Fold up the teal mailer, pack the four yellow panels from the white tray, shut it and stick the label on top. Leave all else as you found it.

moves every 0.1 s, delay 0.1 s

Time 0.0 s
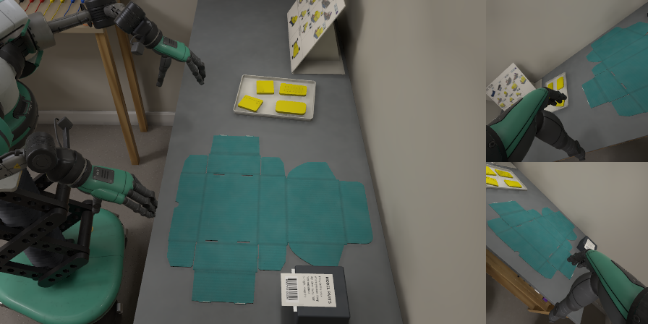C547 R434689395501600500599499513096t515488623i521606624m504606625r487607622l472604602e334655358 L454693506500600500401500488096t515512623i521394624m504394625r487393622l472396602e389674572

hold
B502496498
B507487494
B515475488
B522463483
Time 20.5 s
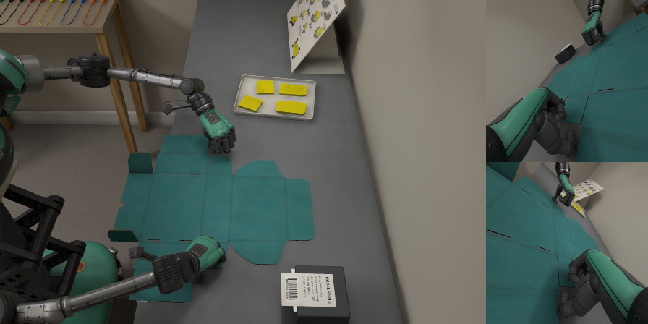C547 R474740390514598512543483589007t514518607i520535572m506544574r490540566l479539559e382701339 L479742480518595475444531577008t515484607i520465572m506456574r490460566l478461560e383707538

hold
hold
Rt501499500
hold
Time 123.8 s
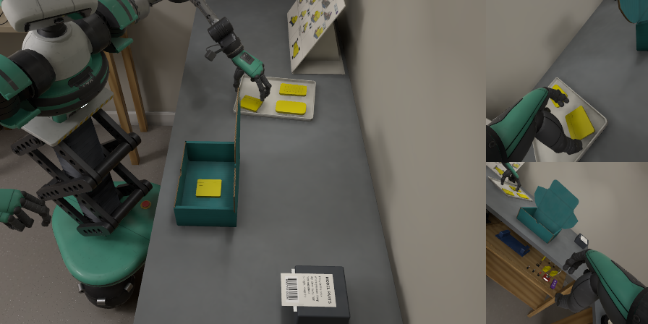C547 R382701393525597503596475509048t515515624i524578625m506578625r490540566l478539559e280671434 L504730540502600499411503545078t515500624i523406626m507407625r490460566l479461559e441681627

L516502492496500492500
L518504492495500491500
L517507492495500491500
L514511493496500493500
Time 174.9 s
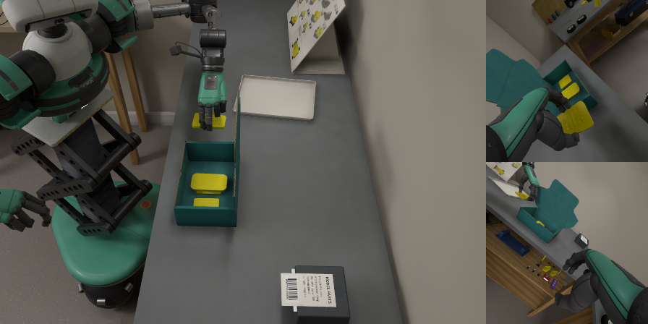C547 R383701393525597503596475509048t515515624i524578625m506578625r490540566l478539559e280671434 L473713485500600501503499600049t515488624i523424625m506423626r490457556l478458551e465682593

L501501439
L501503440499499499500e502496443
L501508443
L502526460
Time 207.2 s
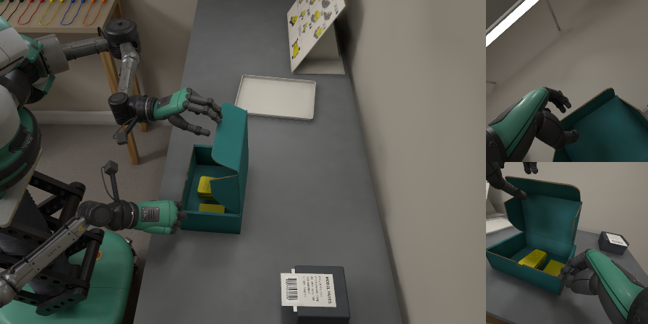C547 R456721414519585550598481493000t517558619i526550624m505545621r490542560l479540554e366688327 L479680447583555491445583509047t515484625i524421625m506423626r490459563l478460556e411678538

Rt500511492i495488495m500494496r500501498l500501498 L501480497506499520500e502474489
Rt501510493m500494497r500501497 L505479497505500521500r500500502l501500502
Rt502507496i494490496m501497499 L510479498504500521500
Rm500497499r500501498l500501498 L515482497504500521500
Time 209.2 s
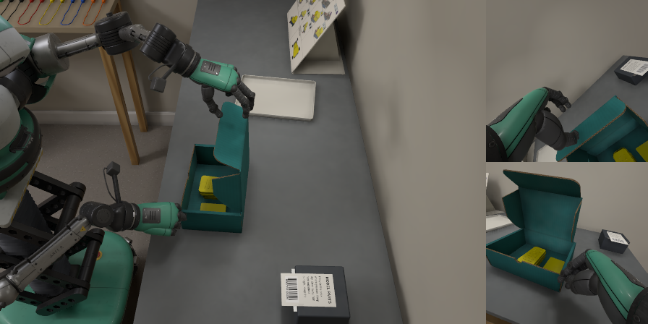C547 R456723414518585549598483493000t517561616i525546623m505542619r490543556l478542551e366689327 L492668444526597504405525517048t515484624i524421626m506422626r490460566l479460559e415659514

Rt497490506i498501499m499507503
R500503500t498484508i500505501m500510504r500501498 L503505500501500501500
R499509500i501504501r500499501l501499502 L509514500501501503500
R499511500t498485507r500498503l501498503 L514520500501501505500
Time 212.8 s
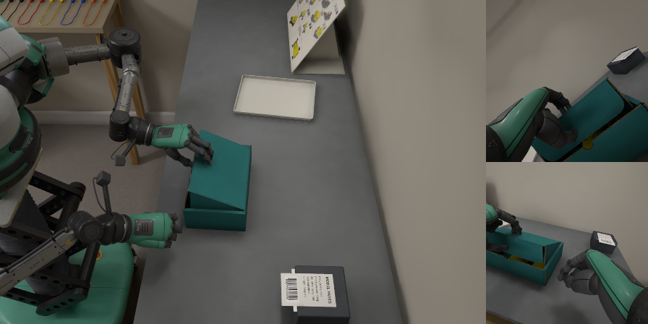C547 R454718402518585549598483493000t516555621i527549623m504545621r490541561l478540555e356683324 L471713447561579497422561515037t515481624i524428625m506430625r490459562l478460557e410687538

R498494491 L498505500
L499502500499500498500
hold
L499500500500500500500r500499499
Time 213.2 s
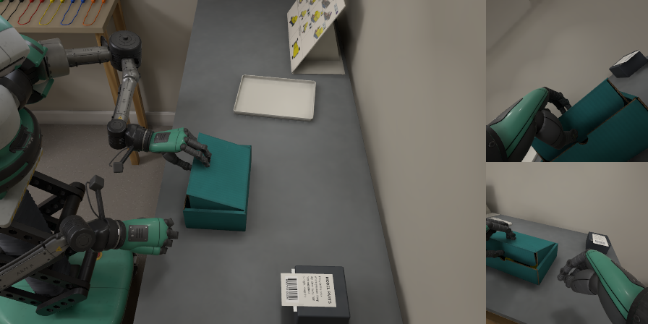C547 R453714396518585549598483493000t516555621i527549623m504545621r490541561l478540555e352680323 L469716447568573495428568514037t514481624i524428625m506430625r490459561l478460556e410689538

hold
hold
L502497501502499509500t501495499i500503499m500503499
L503495502504498518500t500498500i500501500m500501500
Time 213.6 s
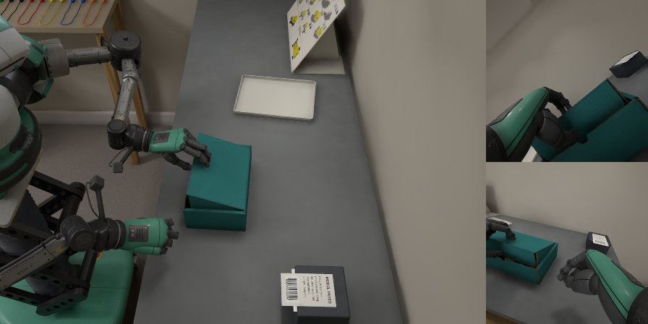C547 R453714396518585549598483493000t516555621i527549623m504545621r490541561l478540555e352680323 L469716448568573496428568514037t514481624i523428625m506430625r490458561l478460556e410689538

L501495502504498522500t499500500i500499500m500499500
L498499501504499521500t500501500i500498500m500499500e504486494
L497501501504500520500t500501500i500498500m500499500
L496503501504500520500t500502500i500498500m500499500
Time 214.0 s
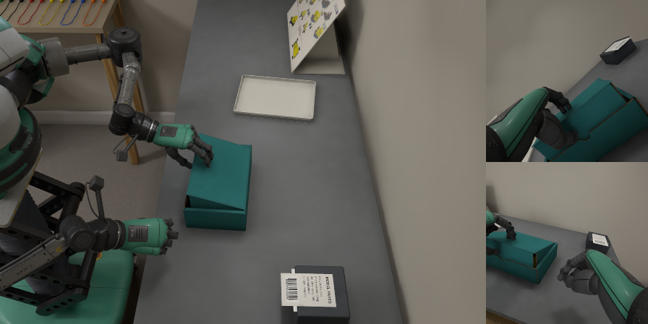C547 R453714396518585549598483493000t516555621i527549623m504545621r490541561l478540555e352680323 L469715448544590501411543516041t514482624i524426625m507427626r490458561l478460556e411685537

L495505500503500519500t500505500i500495500m500495500r500500501
L495506500503500517500t500510500i500489500m500488499r500500502l500500502
L495507500503500515500i500487500m499486499l501501502
Rm500505503 L495507500503500513500i500489499r500500502l501501502
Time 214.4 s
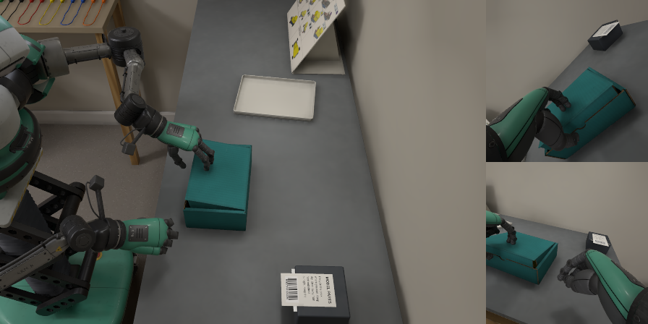C547 R453714396518585549598483493000t516555621i527549623m504545621r490541561l478540555e352680323 L466717449519598506403518517057t514489624i524418626m507418625r490459562l478461557e412682534

L497509501502500510500i500493499m500497500r500500502l500500502
L498509501501500508500m500502500l500500502
L499509500501500506500t501500500i500499500r500500502
L500507500501500504500i500501500r500501501e501499498
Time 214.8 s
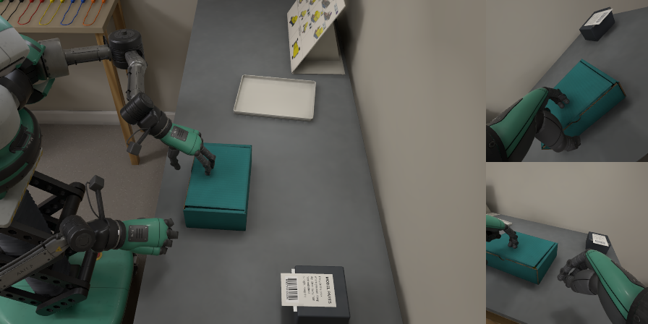C547 R453714396518585549598483493000t516555621i527549623m505545621r490541561l478540555e352680323 L464720449506600508402504517068t514493624i524409625m506412625r490459564l478461559e413683532

L500505500i500502500r500501501
Ri501501501 Li500503501r500501501
Li500504501
Rt495490502 Li500505501
R501497500i501501500 L500499501t500497500m500503500
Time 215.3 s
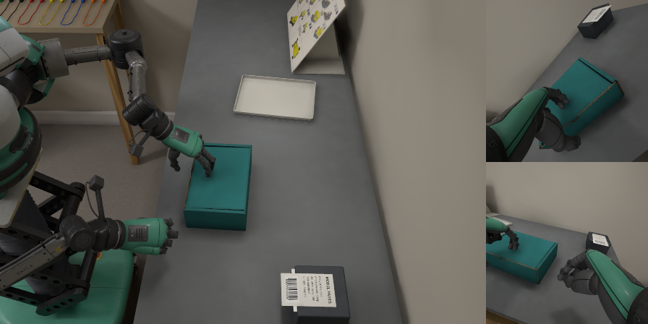C547 R453714396518585549598483493000t516555621i527549624m505545621r490541561l478540555e352681323 L464722449504600508402503517067t515493624i523409625m506413625r490460566l479461560e413682531

R505485501499500499500 L500486501t500492500i500510500m500508500
R511472503497500497500t494491503 L500470503t500488500i500513500m500512500
R524471508492502493500t494491503 L502459515500499500500t500489500i500512500m500512500
R537480511488503489500 L504462531499498501500t500492500i500510500m500505500
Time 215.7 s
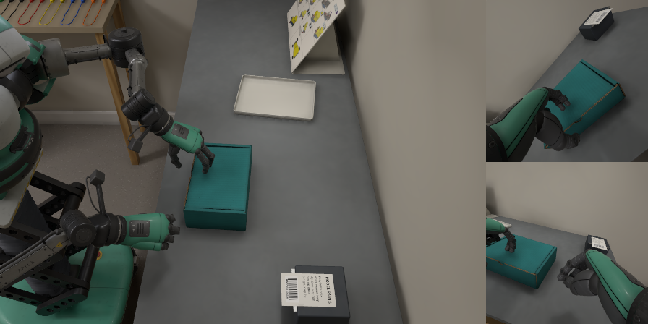C547 R455708397520586547598481493000t516554620i527549624m505545620r490541561l478540555e354681323 L464716449504600508402502517053t515486624i523418625m506420625r490460566l479461560e414680531

R545488514486503487500i502501501 L507476546498497502500t500498500i500505500m500504500e485491534
R547491514485504486500 L508491555498497502500t500498500i500503500e480497540
R547492513485504485500 L508498559498497502500t500497500i500502500m500504500e475502543
R546493513485504485500 L507500559498497502500t500499500i500501500m500501500e474504539
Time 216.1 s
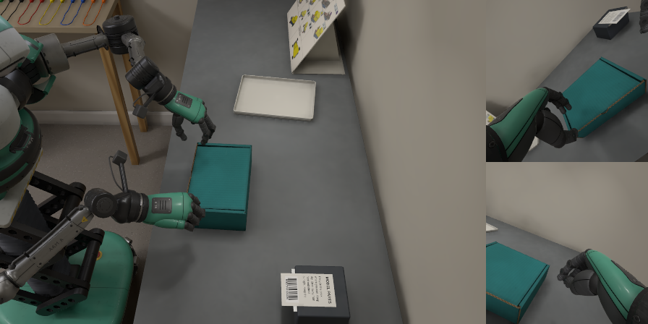C547 R472702401536588530593464494000t516554620i527549624m505545620r490541561l478540555e372686329 L466705466502600506401501514038t515480624i523427625m506427625r490460566l479461560e408676543

R546492512484504486500 L508499559499496501500t500496500i500502500m500502500
R544494512485504486500e536506526 L508500559499496502500t500501500i501500500m500499500
R537495510488503488500 L508500559498497502500
R527497508491502491500m499506503 L508499559498497502500i500499500
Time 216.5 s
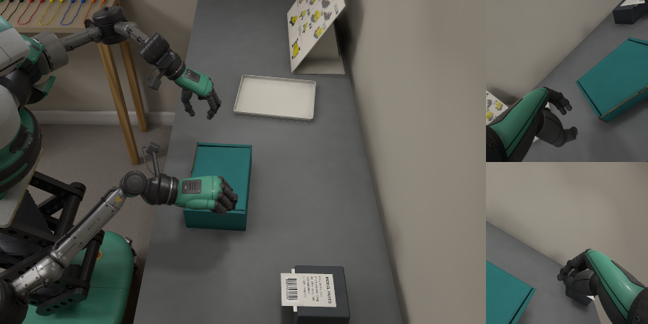C547 R492698405554583510584445499000t516554620i527549624m505545620r490541561l478540555e388690339 L469706490499600504400499509033t515477624i524429625m506430625r490460566l479461560e397678558

R514498504495501495500 L507499559499496502500
L507499557499496501500e477498517
R500500500 L506499546499497501500e481497513
R500500500 L505499534499498501500
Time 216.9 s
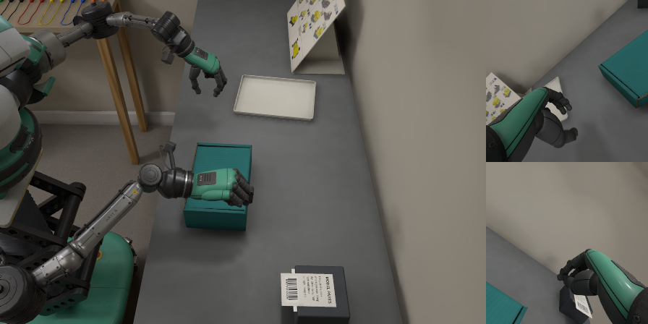C547 R499697407561579502579439502000t516554620i527549624m504545620r490541561l478540555e393691344 L472706514497600501400496504036t515479624i524428625m506428625r490460566l479461560e386679567

L503500518
hold
hold
hold
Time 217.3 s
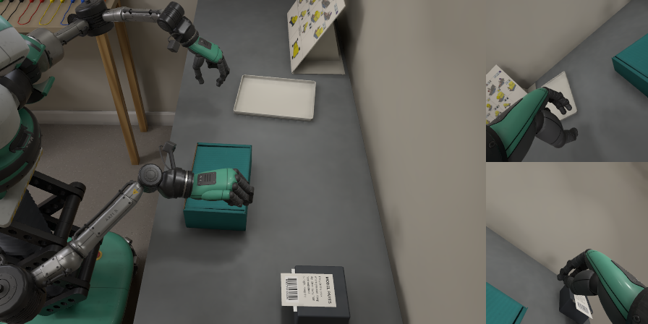C547 R500697407561579502579439502000t516554620i527549624m504545620r490541561l478540555e393691344 L473705524496600500400496502036t515479624i524428625m506428625r490460566l479461560e382679569

hold
hold
hold
L499499499
hold
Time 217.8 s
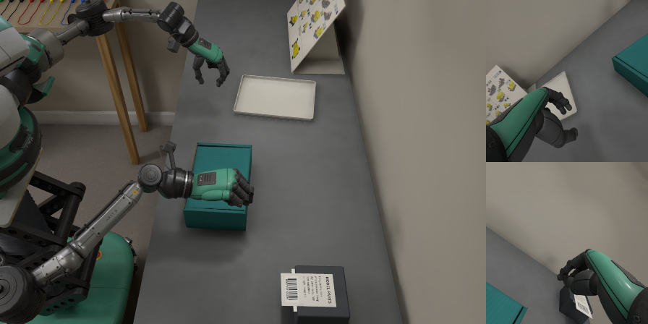C547 R500697407561579502579439502000t516554620i527549624m504545620r490541561l478540555e393691344 L473705523496600500400496502036t515479624i524428625m506428625r490460566l479461560e382679569

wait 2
Rt494489503i502503501m499505502
Rt494479506i504514503m499501497
Rt492466507i500537504m499495482r500500501
Rt491446503i495545501m499497464r500500502l500500502
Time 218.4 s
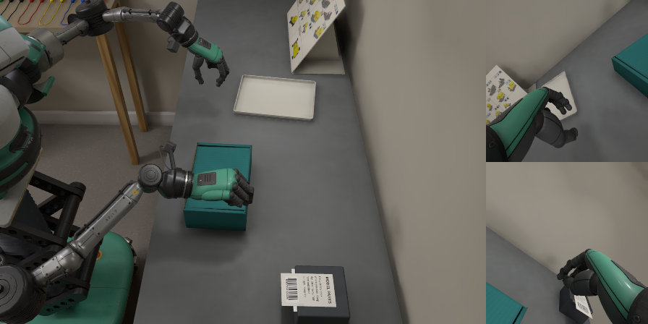C547 R500697407561579502579439502000t515551622i529553626m504544619r490541561l478540555e393691344 L473705523496600500400496502036t515479624i524428625m506428625r490460566l479461560e382679569

Rt494449497i491539497m499500462r500499505
Rt501468496i492524495m499506473r500499503
Rt503481496m501504489r500500502l500500502
Rt504491498i495505498m501502496r500500501 L500499500
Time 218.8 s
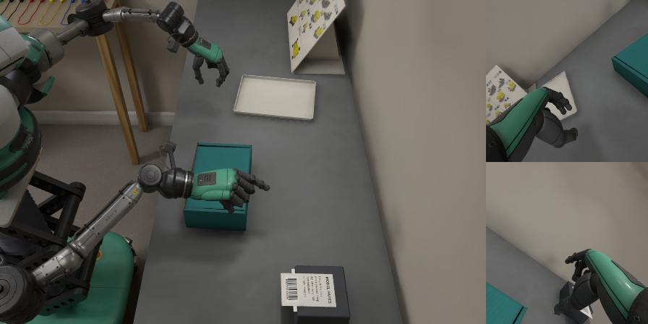C547 R500697407561579502579439502062t509496624i523601625m503543578r490540565l478540557e393691344 L473705523496600500400496502036t515479624i524428625m506428625r490460566l479461560e382679569

Ri495502499m501500499
Ri496500500l501499501
Ri498500500m501499500l501499501 B502493499
Ri499499500 B506480496
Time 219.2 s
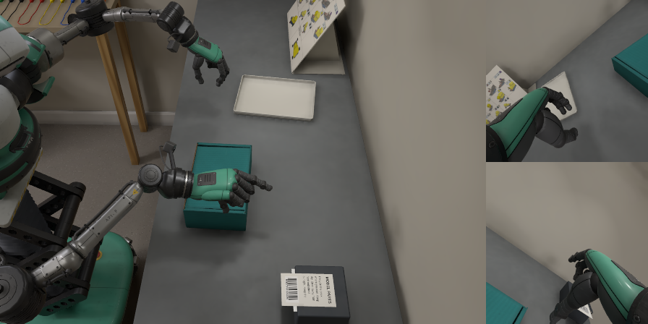C547 R500697407561579502579439502074t513486622i517607623m504545574r490540566l478540559e393691344 L473705523496600500400496502036t515479624i524428625m506428625r490460566l479461560e382679569

Rt501501501 B510464493
Rm501500500 B513451490
Ri499503499 B515444488
Rt501500500m501500500 B515444488
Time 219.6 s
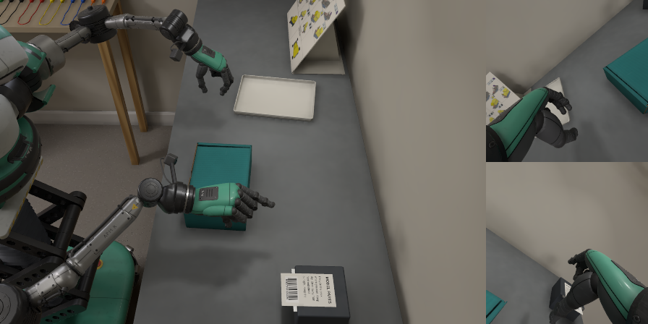C547 R502697392561579501579439501071t514487623i516602625m505544574r490540566l479539559e394691330 L477705509496600500400496504036t515479624i524428625m506428625r490460566l479461560e387679556

B513450490
B510461492
B507475495
hold
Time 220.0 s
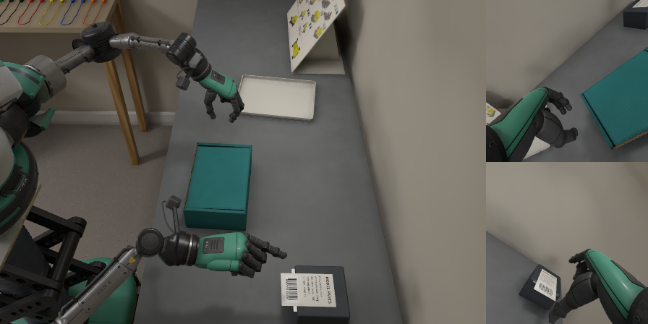C547 R505697364561579500579439498073t515487623i515605624m506544574r490540566l479539559e395691307 L484705481495600501400495507036t515479624i524428625m506428625r490460566l479461560e396679533

hold
hold
hold
hold
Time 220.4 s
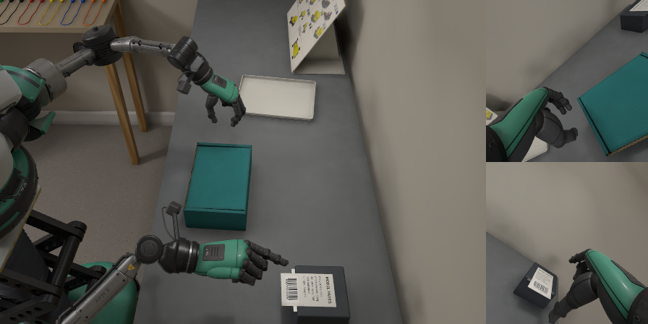C547 R505697363561579499579439498073t515487623i515606624m506544574r490540566l479539559e395691305 L485705480496600500400496507036t515479624i524428625m506428625r490460566l479461560e397679530

hold
hold
hold
hold
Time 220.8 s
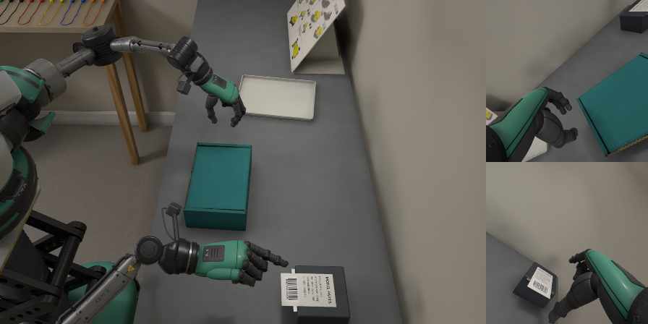C547 R506697362561579499579439498073t515487623i515606624m506544574r490540566l479539559e395691304 L485705479496600501400496507036t515479624i524428625m506428625r490460566l479461560e397679530

hold
R501509501500500498500t500504501i500499500
R502518502500500495500t500510502i500494502
R503527504499500493500t500515501i500489501
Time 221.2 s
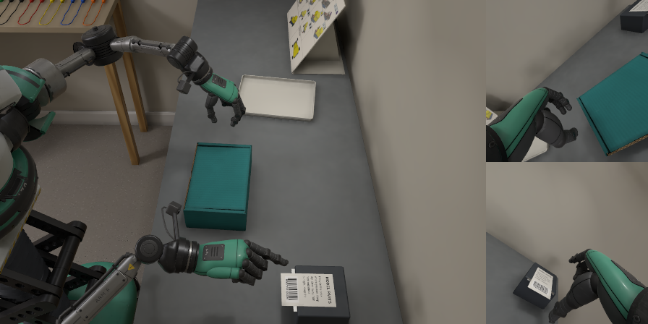C547 R506698362562578499578438498072t515488623i515605624m506544574r490540566l479539559e395691305 L485705479496600501400496507036t515479624i524428625m506428625r490460566l479461560e397679530

R503529505499500492500i500485501
R504531505499501492500t500508500i499488500
R505531505500501492500i499489500
R508530504500500491500t500502498i500488500e500520509
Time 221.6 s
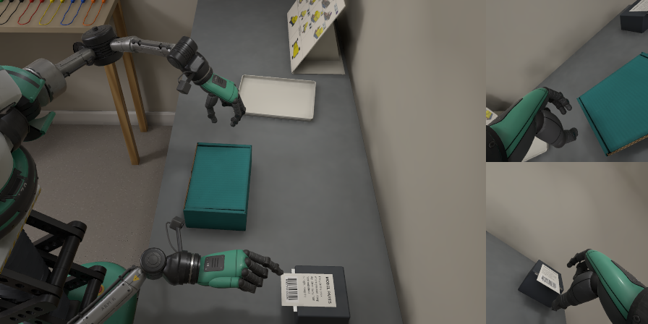C547 R507707364569572498572431498050t515503627i515591625m506544574r490540566l479539559e394700306 L485705479496600501400496507036t515479624i524428625m506428625r490460566l479461560e397679530

R511527503499500492500t500507500i500489500
R512520502499500493500t500512500i500489500
R511513500500500495500t500511500i500495500
R507506499t500510500i500494500
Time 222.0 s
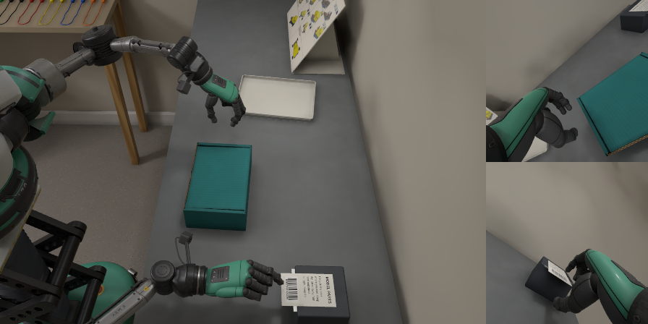C547 R512720365577563498563423498036t515510625i515577626m506544574r490540566l479539559e395707310 L485705479496600501400496507036t515479624i524428625m506428625r490460566l479461560e397679530

Rt500509500i500496500
Rt500501499i500494499
Rt501511498i502484497m500500497r500500498l500500498
Rt500503500i500499500m500499500r499500500l500500501
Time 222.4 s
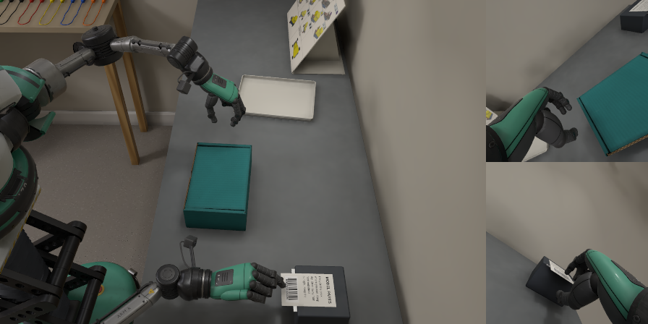C547 R514721365579562498562421498022t515520625i515571626m507544574r490540566l479539559e395709312 L485705479496600501400496507036t515479624i524428625m506428625r490460566l479461560e397679530

Rt500507499i500496499m500499500l500500499
R500499499t500498501i499508501m500500502r500500501l500500501
hold
hold
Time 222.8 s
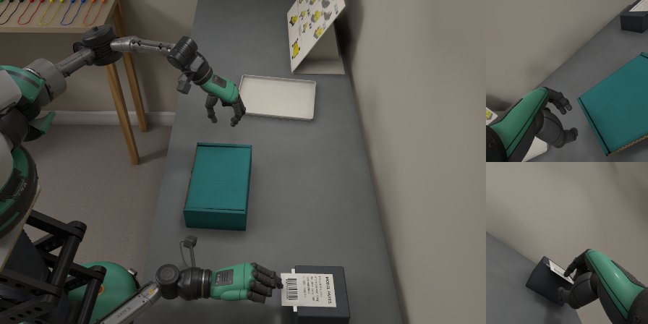C547 R514721365579562498562421498013t515526624i515565624m507543574r490540566l479539559e395709312 L485705479496600501400496507036t515479624i524428625m506428625r490460566l479461560e397679530

Rt500499500
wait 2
R504500499t500505500i500497500
R509500499
R512500499i500496500
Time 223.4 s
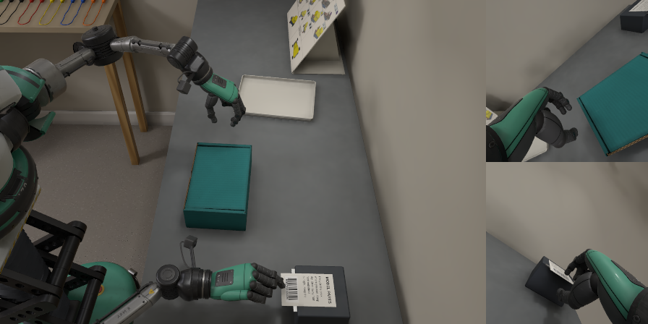C547 R515721365579562498562421498017t515524624i515569625m507544575r490540566l479539559e395709312 L485705479496600501400496507036t515479624i524428625m506428625r490460566l479461560e397679530

R512500500t500504500i500496500
R512499500t500504500
R512499500i500496500
R507499500t499504500i500496500
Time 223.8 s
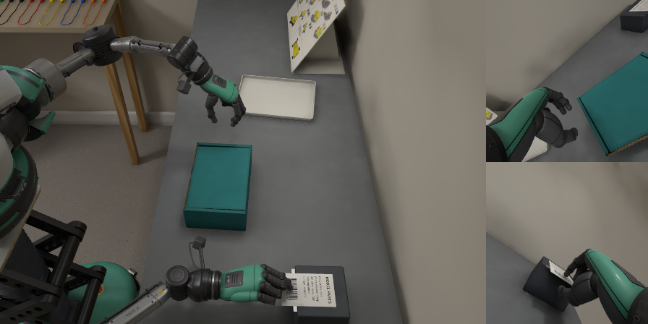C547 R520721365579562498562421498009t515530624i515565625m507544575r490540566l479539559e398709315 L485705479496600501400496507036t515479624i524428625m506428625r490460566l479461560e397679530

Rt499504500i500496500
Ri500496500
Rt500504500i500496500
Rt500504500i500496500
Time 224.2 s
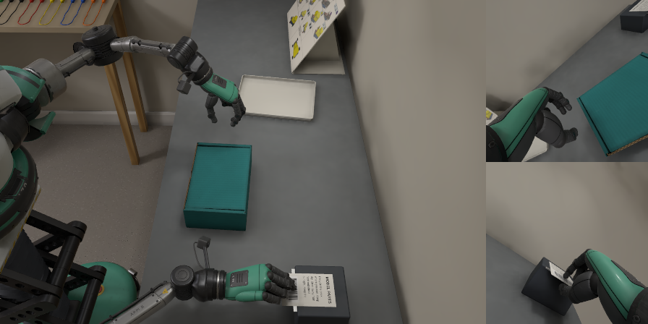C547 R522721365579562498562421498003t515534624i515561625m507544575r490540566l479539559e399709316 L485705479496600501400496507036t515479624i524428625m506428625r490460566l479461560e397679530

R500500500t500504500i500496500
Rt500505500i500501500
Rt500505500i500501500
Rt501505498i501493498m500500499
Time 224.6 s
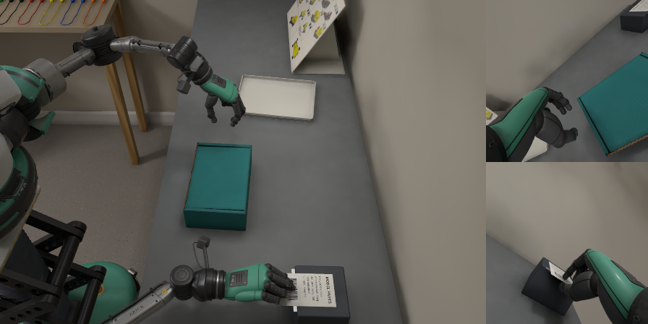C547 R522721365579562498562421498000t515537625i516558626m507544575r490540566l479539559e399709316 L485705479496600501400496507036t515479624i524428625m506428625r490460566l479461560e397679530

Rt501509496i502487496m500500497r500500497l500500498
Rt502512495i503482494l501500497
Rm500500497r500500497
Rt501509497m500500497r500500497l501501497
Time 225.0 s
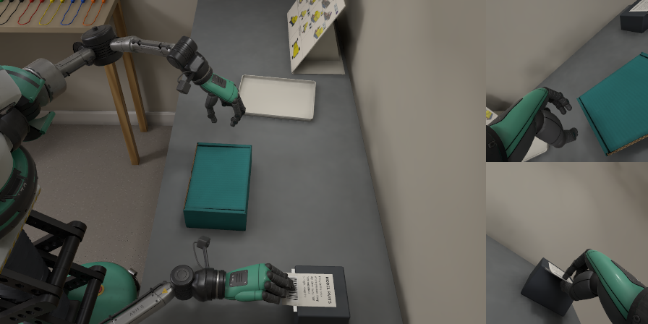C547 R522720365579561498561421498000t515542623i516557625m507544572r490540564l479539558e399709316 L485705479496600501400496507036t515479624i524428625m506428625r490460566l479461560e397679530

Rt501508497i503486494m500500497r500500497
Rm500500497r500500497l500500498
Rm500500497r500500497l500500498
Rm500500497l500500498
